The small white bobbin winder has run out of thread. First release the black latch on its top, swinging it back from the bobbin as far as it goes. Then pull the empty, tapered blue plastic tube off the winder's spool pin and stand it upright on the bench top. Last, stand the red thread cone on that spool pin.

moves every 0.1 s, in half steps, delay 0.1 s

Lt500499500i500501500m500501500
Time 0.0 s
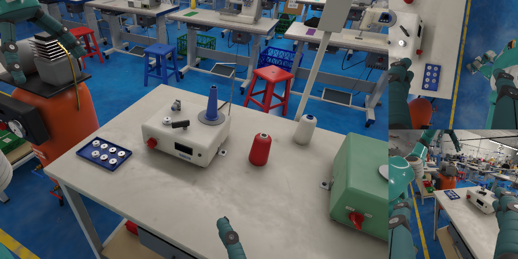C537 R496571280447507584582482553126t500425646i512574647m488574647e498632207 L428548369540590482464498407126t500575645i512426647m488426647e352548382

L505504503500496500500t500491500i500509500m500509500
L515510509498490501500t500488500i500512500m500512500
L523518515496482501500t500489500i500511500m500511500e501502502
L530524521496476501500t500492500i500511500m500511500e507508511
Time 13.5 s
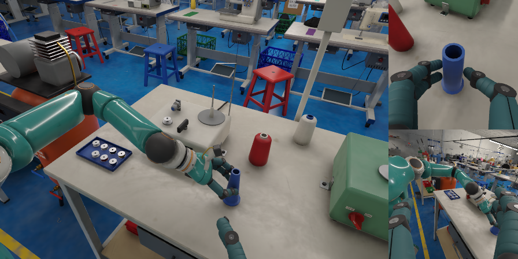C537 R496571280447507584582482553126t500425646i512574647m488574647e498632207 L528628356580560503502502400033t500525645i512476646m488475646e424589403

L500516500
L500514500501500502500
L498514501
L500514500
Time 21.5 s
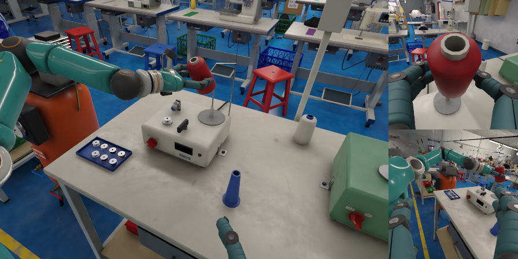C537 R496571279447507584582481553126t500425646i512574647m488574647e498632207 L507576415580517557558500419051t500535645i512467646m488465647e389557402

L521498524
L513498509
hold
hold
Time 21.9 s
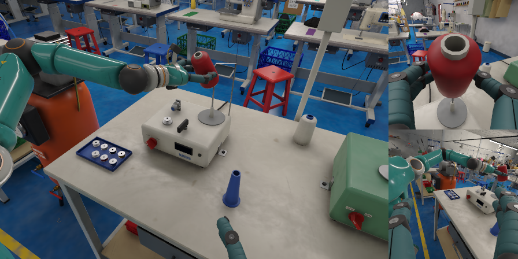C537 R496571280447507584582482553126t500425646i512574647m488574647e498632207 L510575421580516558559500419051t500535645i512467646m488465647e390559403

hold
L509510504498502501500
L518520506497502503500
L517528508497500505500
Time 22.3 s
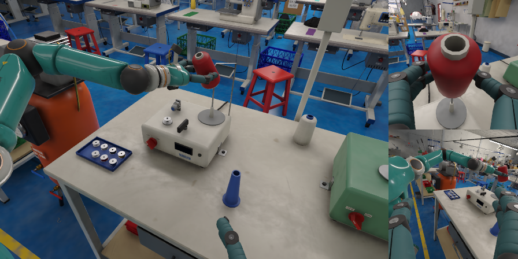C537 R496571280447507584582481553126t500425646i512574647m488574647e498632207 L512576421580517557558500419051t500535645i512467646m488465647e391559403

L512528507497500505500
L510528506495500505500
L508528506494500508500
L508526506492500510500
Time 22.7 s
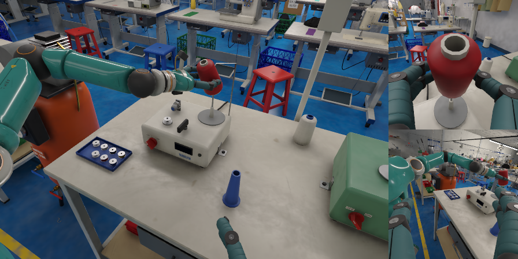C537 R496571280447507584582482553126t500425646i512574647m488574647e498632207 L514583423580522557558500419051t500535645i512467646m488465647e394563404

L507520504492500510500
L507514502494500508500
L505514503494500508500
L505514503492500510500
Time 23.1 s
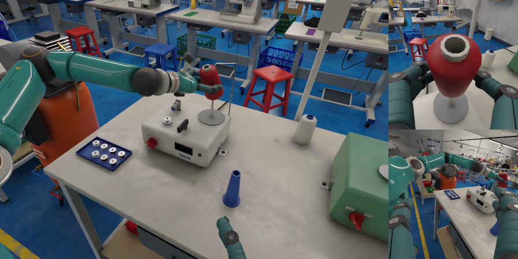C537 R496571280447507584582482553126t500425646i512574647m488574647e498632207 L516587424578530555558499419051t500535645i512467646m488465647e397565405

L504510501492500510500
L504508499494502508500
L502506499494502508500
L501504498
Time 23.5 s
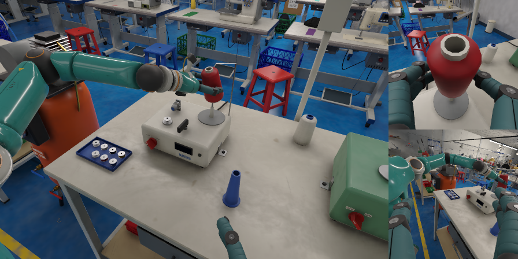C537 R496571280447507584582482553126t500425646i512574647m488574647e498632207 L517590425576538553558499418051t500535645i512467646m488465647e398566405

hold
hold
L502508499497500505500
L502514501492500510500
L504520501489500513500
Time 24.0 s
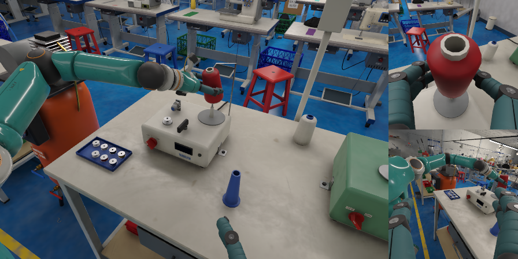C537 R496571280447507584582482553126t500425646i512574647m488574647e498632207 L517591425575541553558500418052t500535645i512467646m488465647e399567405

L505522503490500515500e516500500
L505528503490500515500
L503534503490500515500
L503542503491500513500
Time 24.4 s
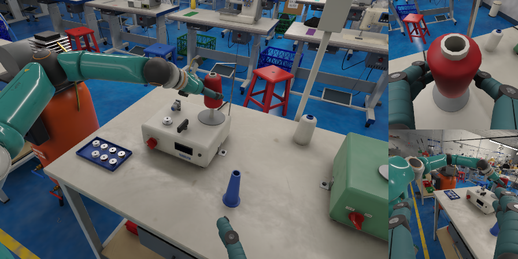C537 R496571280447507584582481553126t500425646i512574647m488574647e498631207 L518596425570553549558499418052t500535645i512467646m488465647e403567405

L503538503492500510500
L501534502496500507500
L498526501499500502500
L499522498
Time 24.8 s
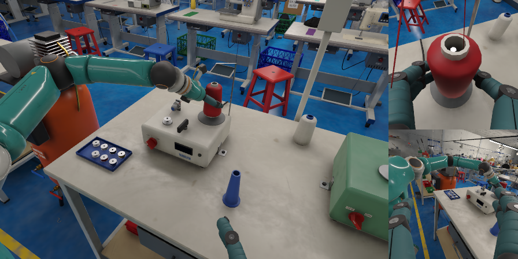C537 R496571280447507584582482553126t500425646i512574647m488574647e498632207 L519605426565561546558500418052t500535645i512467646m488465647e406570406

L500518500
L500510500
hold
L499508502499500502500
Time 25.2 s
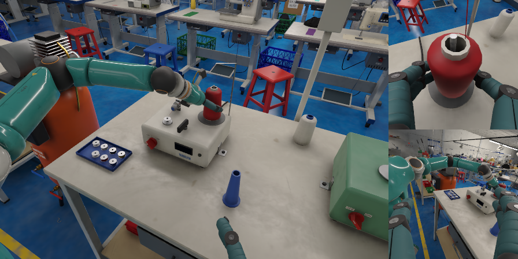C537 R496571279447507584582481553126t500425646i512574647m488574647e498631207 L519608426565561545557499418051t500535645i512467646m488465646e406571406

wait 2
Lt500481495i500514497m500516497
Lt500493499i500505499m500505499
Lt500501500i500499500m500499500
Lt500502500i500498500m500498500
Lt500503500i500497500m500497500
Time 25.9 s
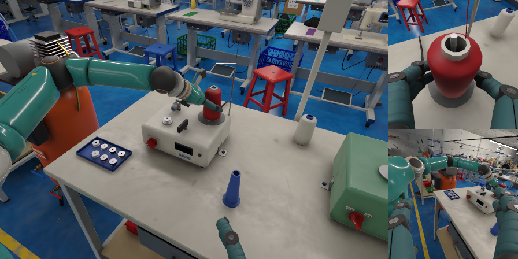C537 R496571279447507584582482553126t500425646i512574647m488574647e498632207 L519608426565561545557499418055t500537645i512466646m488464646e406571406

L500508500t500504500i500496500m500496500
Lt500507500i500492500m500494500
L500500500t500505500m500496500
hold
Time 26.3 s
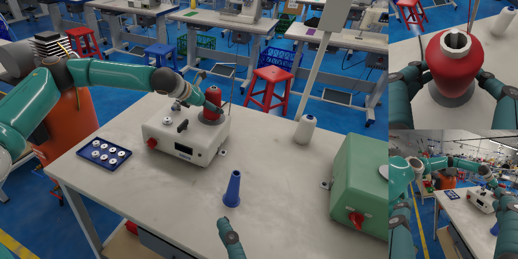C537 R496571280447507584582482553126t500425646i512574647m488574647e498632207 L519609426565562545557499418065t500542645i512461646m488459646e406571406

hold
L498498499t500504500i500496500m500496500
L487488491t500512500i500488500m500488500
L472478480t500515500i500485500m500485500
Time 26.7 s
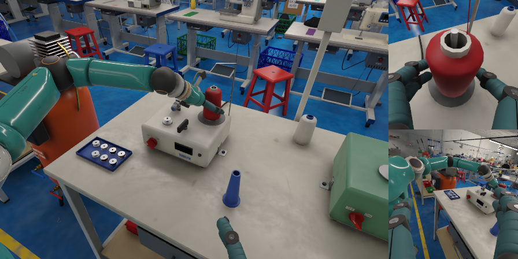C537 R496571280447507584582482553126t500425646i512574647m488574647e498632207 L518608425565562545557499418072t500545645i512456646m488456646e406571406

L459466471i500488500m500488500
L454458467
L449450464
L447446462
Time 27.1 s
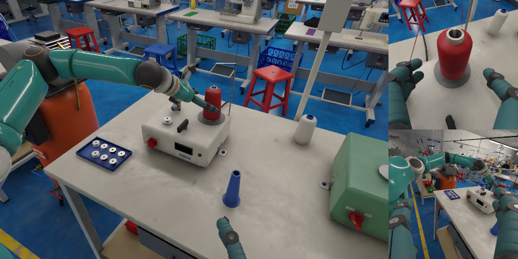C537 R496571280447507584582482553126t500425646i512574647m488574647e498632207 L509601419565562545558500418099t500559645i512443646m488443647e398565405

L454452467
L462462473
L472472480500500500500
L482480488
